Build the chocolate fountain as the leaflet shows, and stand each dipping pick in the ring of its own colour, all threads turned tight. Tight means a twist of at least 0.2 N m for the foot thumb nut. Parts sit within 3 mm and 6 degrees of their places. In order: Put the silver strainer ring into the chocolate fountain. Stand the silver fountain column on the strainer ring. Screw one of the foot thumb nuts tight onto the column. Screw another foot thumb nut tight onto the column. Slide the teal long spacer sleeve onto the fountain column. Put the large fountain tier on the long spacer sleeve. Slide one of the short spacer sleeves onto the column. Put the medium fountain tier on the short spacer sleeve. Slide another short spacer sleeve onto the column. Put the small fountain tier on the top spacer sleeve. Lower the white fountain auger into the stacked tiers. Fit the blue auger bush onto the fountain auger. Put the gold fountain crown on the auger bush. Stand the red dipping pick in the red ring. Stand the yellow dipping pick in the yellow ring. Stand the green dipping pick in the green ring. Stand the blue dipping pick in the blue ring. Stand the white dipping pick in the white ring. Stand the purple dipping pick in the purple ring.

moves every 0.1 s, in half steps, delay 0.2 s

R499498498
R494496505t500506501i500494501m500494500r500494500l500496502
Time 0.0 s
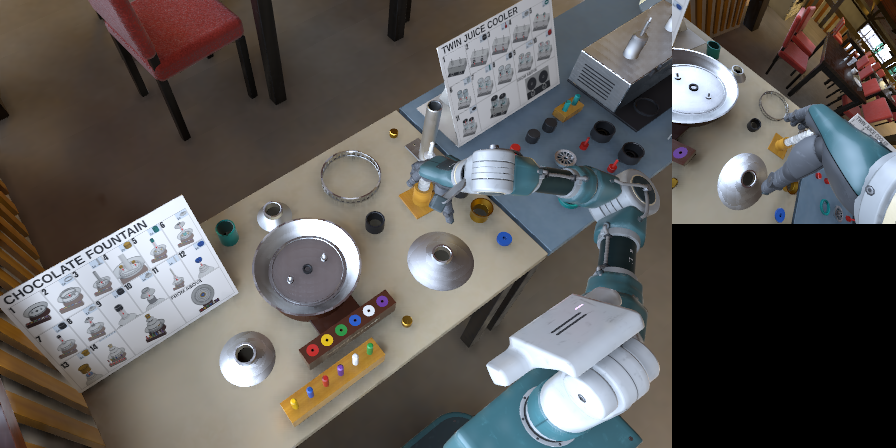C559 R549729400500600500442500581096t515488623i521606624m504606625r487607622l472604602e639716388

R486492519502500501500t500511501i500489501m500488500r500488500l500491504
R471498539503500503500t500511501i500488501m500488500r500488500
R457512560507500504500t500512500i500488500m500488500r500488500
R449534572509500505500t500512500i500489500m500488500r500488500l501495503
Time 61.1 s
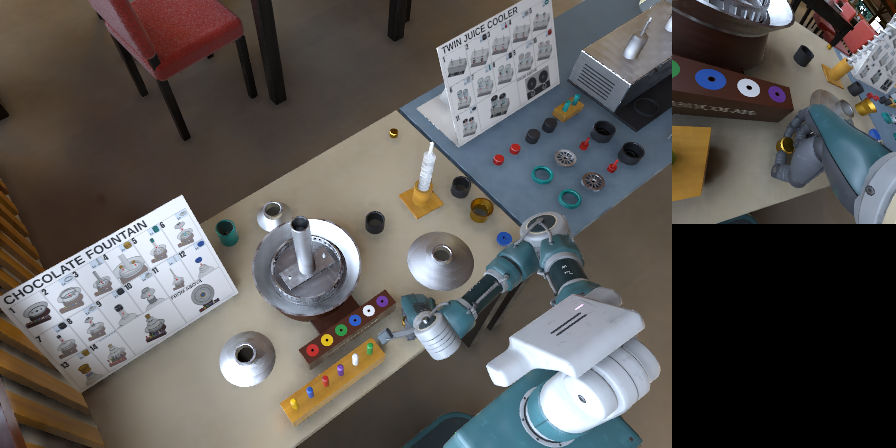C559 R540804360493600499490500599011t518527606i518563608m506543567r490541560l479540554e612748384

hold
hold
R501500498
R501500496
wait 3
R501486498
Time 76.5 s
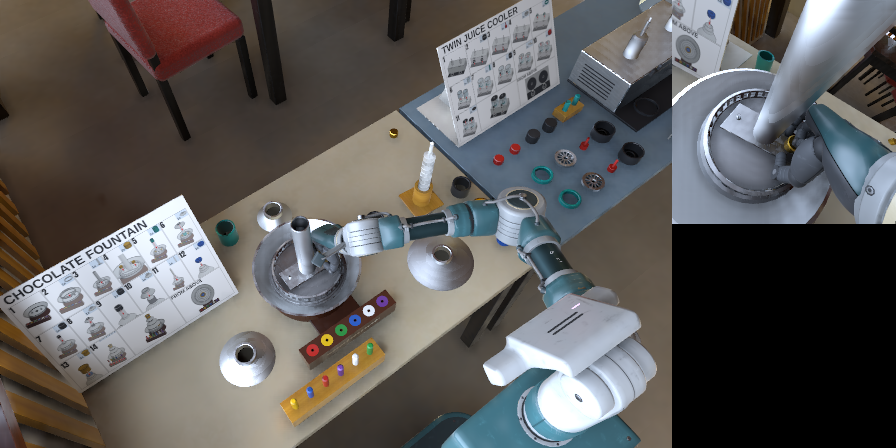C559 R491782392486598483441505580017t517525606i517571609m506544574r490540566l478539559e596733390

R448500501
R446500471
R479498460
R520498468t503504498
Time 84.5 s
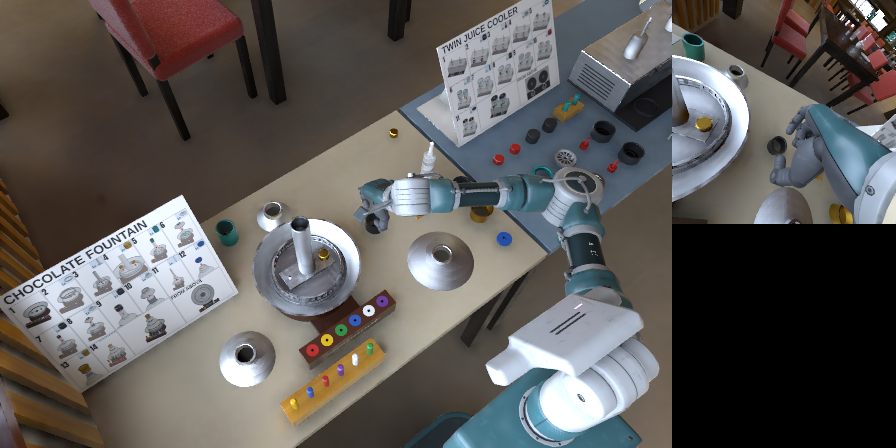C559 R520762410493600494458503591022t517521607i517573607m506543574r490540566l478539559e617721393

B517500500
B526500500
B534499500
B541499501
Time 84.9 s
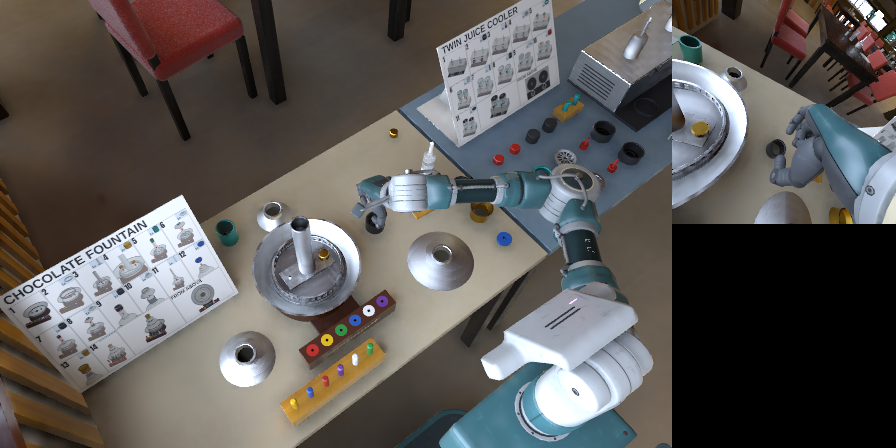C559 R518762414493600494458502591022t517521607i517573607m506543574r490540566l478539559e615721395

B546499501
B550500501
B553500500
B556500500
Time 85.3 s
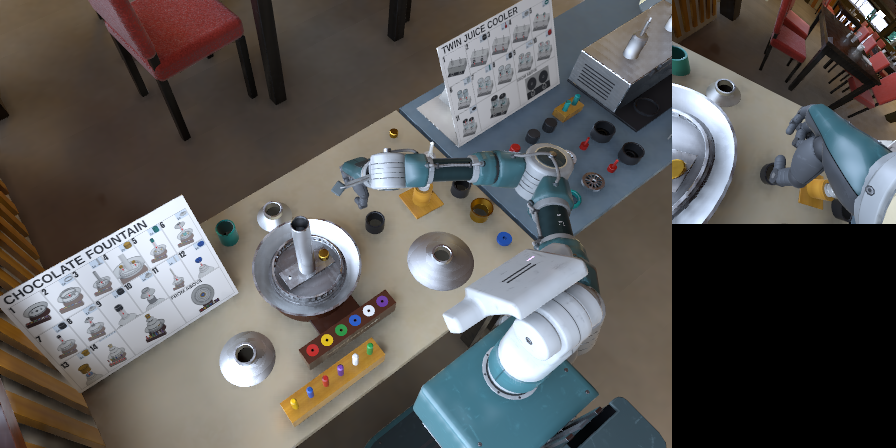C559 R508762428494600494458503591022t517521607i517573607m506543574r490540566l478539559e606721408

B556499500
B555499501
B552499501
R501498496 B548500501
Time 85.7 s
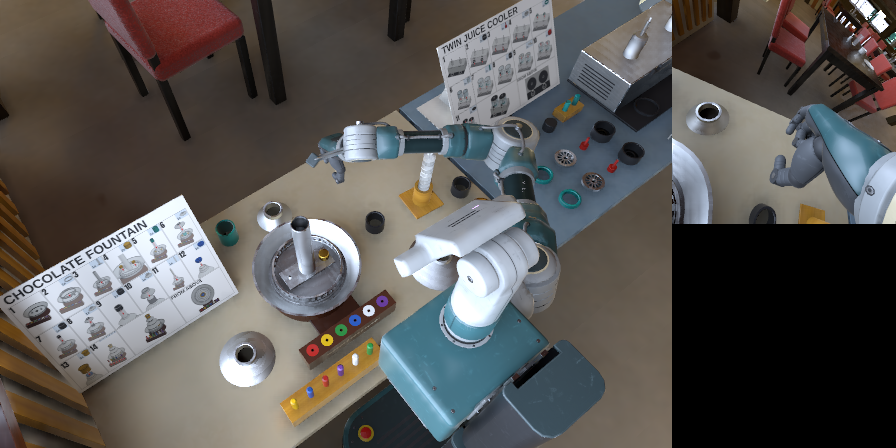C559 R494762446494600494458503591022t517521607i517573607m506543574r490540566l478539559e593721427

B543500500
B537500500
B530499500
B522499500
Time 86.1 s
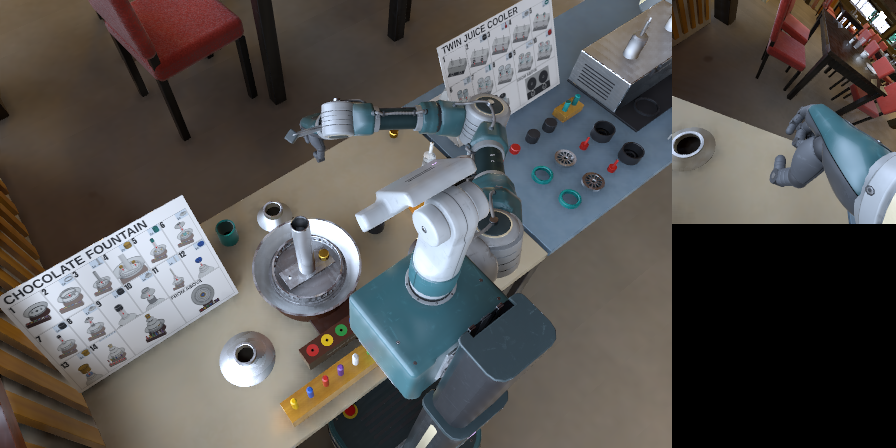C559 R482762463494600494458503591022t517521607i517573607m506543574r490540566l478539559e579721446

B514500500
hold
hold
hold
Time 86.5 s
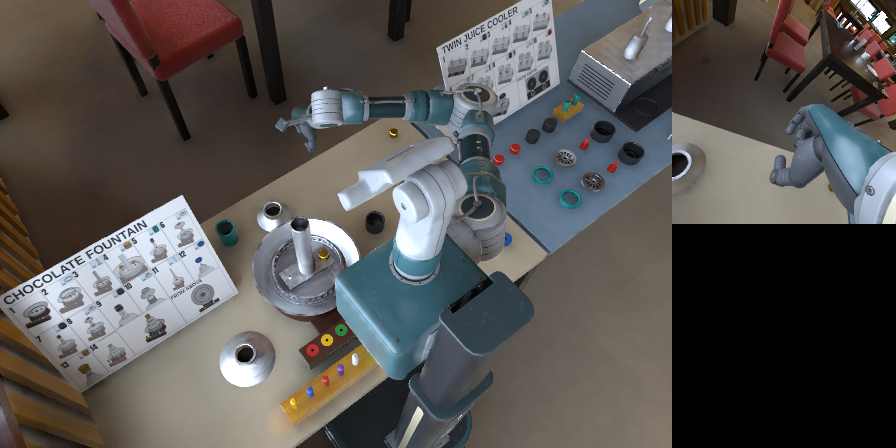C559 R478762469494600494458503591022t517521607i517573607m506543574r490540566l478539559e576721451

hold
hold
hold
hold
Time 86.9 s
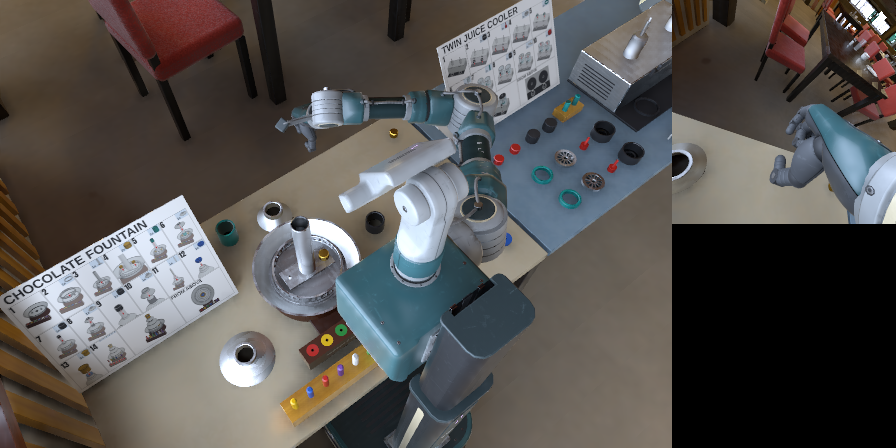C559 R478762468493600494458503591022t517521607i517573607m506543574r490540566l478539559e576721451

hold
R513492506
R527488514
R550490528500498500500
R568498537500494500500
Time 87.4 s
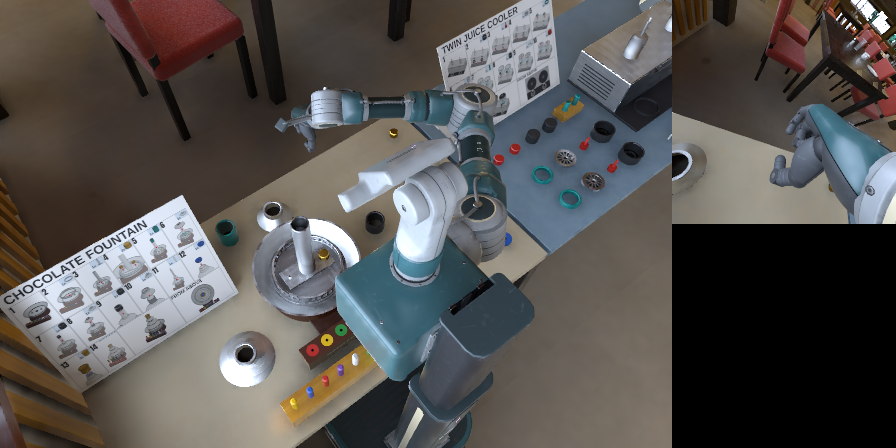C559 R479762469494600494458503591022t517521607i517573607m506543574r490540566l478539559e576721451

R584508548502494501500
R591518553502494501500
R593528551502492501500
R591534551502492501500e579488468
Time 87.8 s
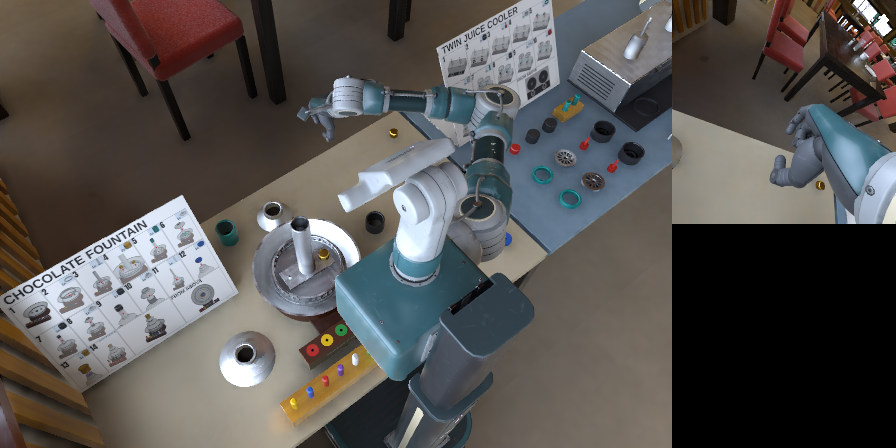C559 R492761477494600494455502589022t517521607i517573607m506543574r490540566l478539559e589720449

R589538550502492501500
R589540552502492501500
R587546550501492498500
R585550549502492499500
